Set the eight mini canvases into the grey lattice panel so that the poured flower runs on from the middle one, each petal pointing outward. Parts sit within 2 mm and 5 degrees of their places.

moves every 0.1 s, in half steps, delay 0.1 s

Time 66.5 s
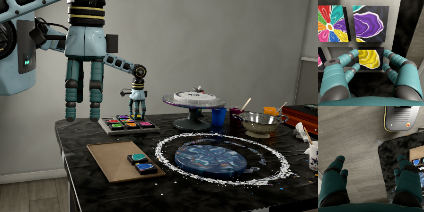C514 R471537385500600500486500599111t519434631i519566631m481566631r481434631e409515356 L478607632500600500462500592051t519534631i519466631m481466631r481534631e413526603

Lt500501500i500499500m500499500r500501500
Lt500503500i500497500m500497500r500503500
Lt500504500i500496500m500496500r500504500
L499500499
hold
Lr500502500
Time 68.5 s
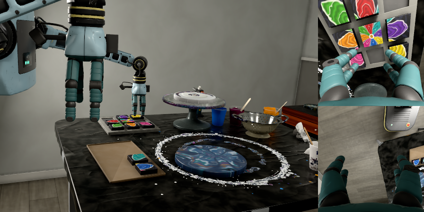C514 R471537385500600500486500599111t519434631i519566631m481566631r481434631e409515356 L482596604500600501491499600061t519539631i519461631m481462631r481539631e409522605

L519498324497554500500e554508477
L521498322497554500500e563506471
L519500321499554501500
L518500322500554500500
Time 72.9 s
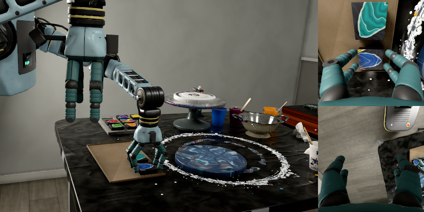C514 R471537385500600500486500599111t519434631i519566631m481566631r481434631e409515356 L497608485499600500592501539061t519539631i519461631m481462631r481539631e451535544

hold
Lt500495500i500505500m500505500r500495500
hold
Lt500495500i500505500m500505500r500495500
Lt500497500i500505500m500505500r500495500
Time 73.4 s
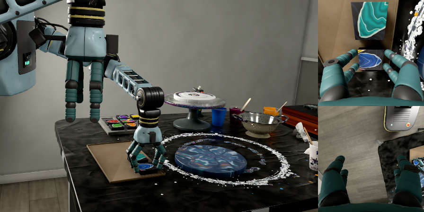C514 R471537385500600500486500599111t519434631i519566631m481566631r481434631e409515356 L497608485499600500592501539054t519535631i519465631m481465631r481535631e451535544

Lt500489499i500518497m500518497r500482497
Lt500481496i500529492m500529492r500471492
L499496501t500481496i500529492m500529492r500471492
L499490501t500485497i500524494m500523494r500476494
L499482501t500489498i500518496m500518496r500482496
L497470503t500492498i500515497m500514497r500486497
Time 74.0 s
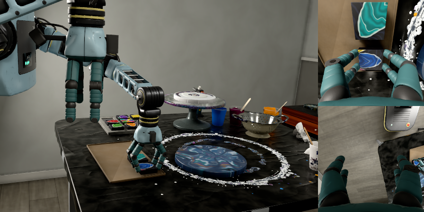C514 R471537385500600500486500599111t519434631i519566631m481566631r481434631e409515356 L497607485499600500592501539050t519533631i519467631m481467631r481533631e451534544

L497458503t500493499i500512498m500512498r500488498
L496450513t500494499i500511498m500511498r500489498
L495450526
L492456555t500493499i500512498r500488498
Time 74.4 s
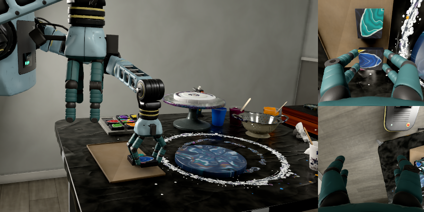C514 R471537385500600500486500599111t519434631i519566631m481566631r481434631e409515356 L497600487500600500592500539051t519534630i519466631m481467631r481534631e452531548

L490466587500500500500t500492499m500512498
L487480622i500513498m500513498r500487498
L485490648e465480623
L483496665
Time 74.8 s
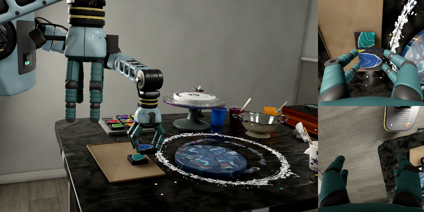C514 R471537385500600500486500599111t519434631i519566631m481566631r481434631e409515356 L495596503500600500592500539051t519534630i519466631m481467631r481534631e449529564

L482498672
L481500673
L482500675
L482500675
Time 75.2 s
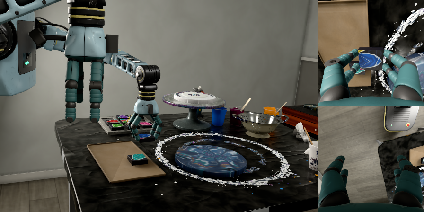C514 R471537385500600500486500599111t519434631i519566631m481566631r481434631e409515356 L493596531500600500592500539051t519534630i519466631m481467631r481534631e438526583

L482500675
L482500675
L482500675
L482500675
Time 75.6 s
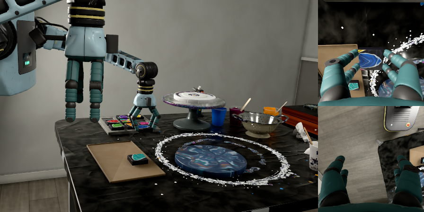C514 R471537385500600500486500599111t519434631i519566631m481566631r481434631e409515356 L490596559500600499592500539051t519534630i519466631m481467631r481534631e425524596

L482500675
L482500672
L482500672
L483504668
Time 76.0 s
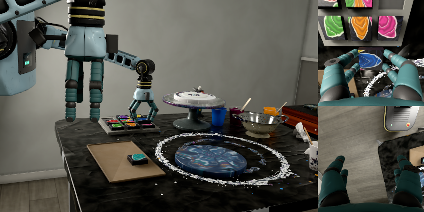C514 R471537385500600500486500599111t519434631i519566631m481566631r481434631e409515356 L488596587499600499592501539051t519534630i519466631m481467631r481534631e415522602

L484510658e481494509
L486516635
L488520607
L491522571
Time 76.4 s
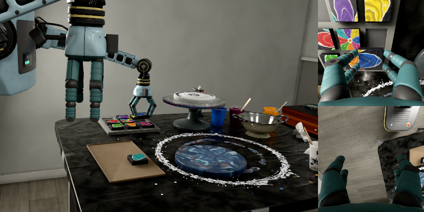C514 R471537385500600500486500599111t519434631i519566631m481566631r481434631e409515356 L486598611499600499592501539051t519534630i519466631m481467631r481534631e413522604

L494520541
L498516517
L500512506
hold
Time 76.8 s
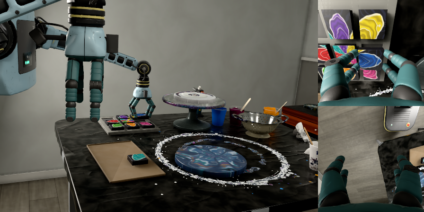C514 R471537385500600500486500599111t519434631i519566631m481566631r481434631e409515356 L485602616500600500592501539051t519534630i519466631m481467631r481534631e414523603

hold
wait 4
L497498497
hold
hold
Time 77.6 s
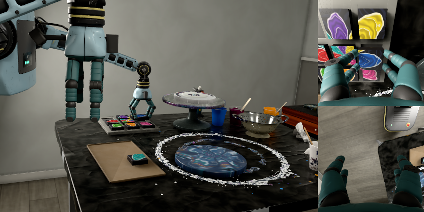C514 R471537385500600500486500599111t519434631i519566631m481566631r481434631e409515356 L485602616500600500592500539051t519534630i519466631m481467631r481534631e414523603

hold
L500506500
L500512503
L500518503
L500520503
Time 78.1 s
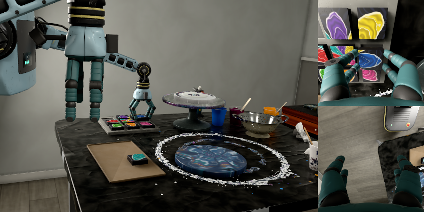C514 R471537385500600500486500599111t519434631i519566631m481566631r481434631e409515356 L485604616499600500592501539051t519534630i519466631m481467631r481534631e414524602

L501518501
L500516500
L499512499
L497508500
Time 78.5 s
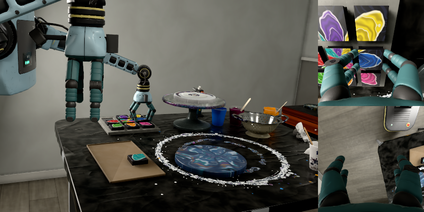C514 R471537385500600500486500599111t519434631i519566631m481566631r481434631e409515356 L486607616500600500592500539051t519534630i519466631m481467631r481534631e415525602

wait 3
Lt500494500i500509499m500509499r500491499
L500500500t500498500i500503500m500503500r500497500
Lt500501500i500499500m500499500r500501500
Lt500503500i500497500m500497500r500503500
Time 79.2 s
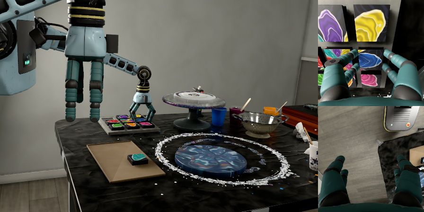C514 R471537385500600500486500599111t519434631i519566631m481566631r481434631e409515356 L486607616500600500592500539052t519534631i519466631m481466631r481534631e416525601

hold
hold
hold
L497494500
L497486500i500498500
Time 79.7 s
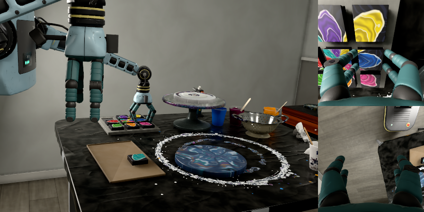C514 R471537385500600500486500599111t519434631i519566631m481566631r481434631e409515356 L486607616500600500592500539056t519537631i519464631m481464631r481536631e416525602

L497472500m500498500
L499458499i500499500m500499500
L498450490
L501450476
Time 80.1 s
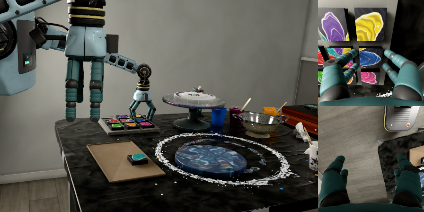C514 R471537385500600500486500599111t519434631i519566631m481566631r481434631e409515356 L486603616500600500592500539058t519537631i519463631m481463631r481537631e414523603

L498458446
L500468415
L501480381
L502490357
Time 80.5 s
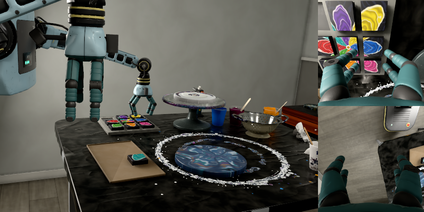C514 R471537385500600500486500599111t519434631i519566631m481566631r481434631e409515356 L486596607500600501592500539058t519537631i519463631m481463631r481537631e412521604

L503496341e524502489
L501498334e533500485
L501500332
L502500330
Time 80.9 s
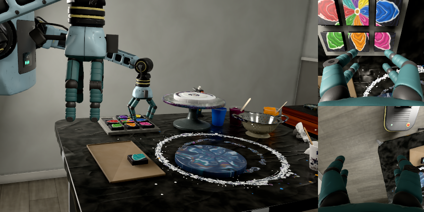C514 R471537385500600500486500599111t519434631i519566631m481566631r481434631e409515356 L487595582500600501592500539058t519537631i519463631m481463631r481537631e416521602

L502500330
L502498330
L501498332
L501500332
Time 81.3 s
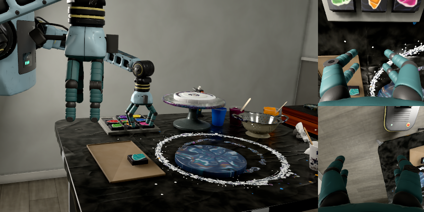C514 R471537385500600500486500599111t519434631i519566631m481566631r481434631e409515356 L488596555500600501592500539058t519537631i519463631m481463631r481537631e427524595

L501500332e579516421
L503502333e577516411
L501504337e574514403
L502510346
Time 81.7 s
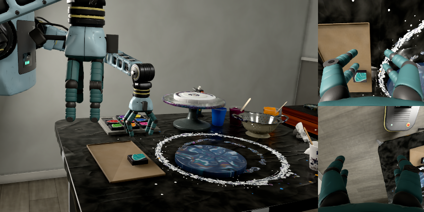C514 R471537385500600500486500599111t519434631i519566631m481566631r481434631e409515356 L488596527499600501592500539058t519537631i519463631m481463631r481537631e440527581

L500516368
L499520395499498499500
L498520432
L497520462
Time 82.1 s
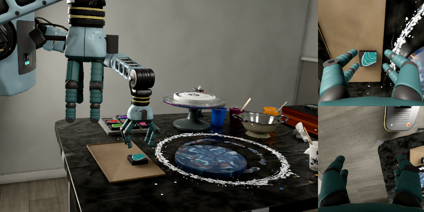C514 R471537385500600500486500599111t519434631i519566631m481566631r481434631e409515356 L489599506499600501592501539058t519537631i519463631m481463631r481537631e447530567

L498516485
L498512496
hold
hold
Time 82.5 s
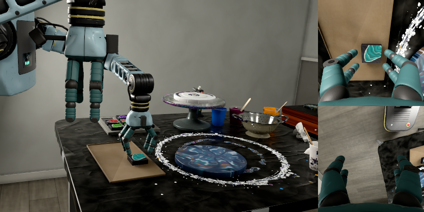C514 R471537385500600500486500599111t519434631i519566631m481566631r481434631e409515356 L489601502500600500592500540058t519537631i519463631m481463631r481537631e448531565

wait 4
L497500503
hold
hold
L499504504t500502500i500498500m500498500r500502500
L500510503500502500500
